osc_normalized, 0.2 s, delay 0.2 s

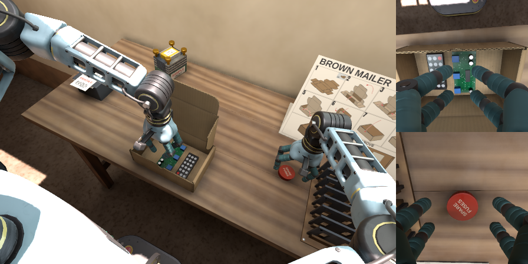R 545 -373 898, 0 0 -100, 0 100 0, 75, tips 18 -45 131, 19 46 131, -19 46 131, -19 -46 131. L 386 3 967, 0 0 -100, 9 100 0, 22, tips 18 19 131, 19 -19 131, -19 -19 131, -19 19 131. Base. Camera 112 -210 1512, 55 22 -81, 43 -90 5

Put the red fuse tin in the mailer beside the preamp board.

[0.031, 0.001, -0.112, 0.000, 0.000, 0.000, -0.07, 0.000, 0.064, 0.000, 0.000, -0.067, 0.002, 0.000, -0.061, 0.002, 0.000, 0.057, 0.001, 0.000, 0.000, 0.000, 0.000, 0.000, 0.000, 0.60, 0.000, 0.000, 0.000, 0.000, 0.000, 0.000, 0.000, 0.000, 0.000, 0.000, 0.000, 0.000, 0.000, 0.000, 0.000]
